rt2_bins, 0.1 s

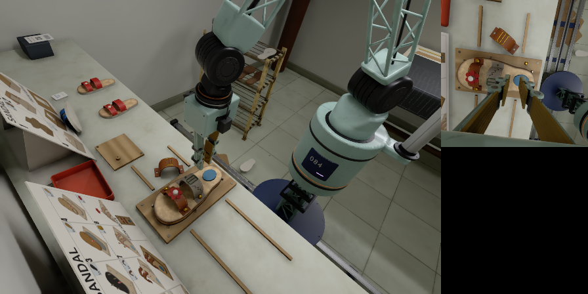R 587 -257 132, 0 -1 -100, -100 -1 0, 25. Camera 944 53 693, -56 -40 -72, -69 71 15

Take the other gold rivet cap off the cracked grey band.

0 137 142 127 128 128 128 219
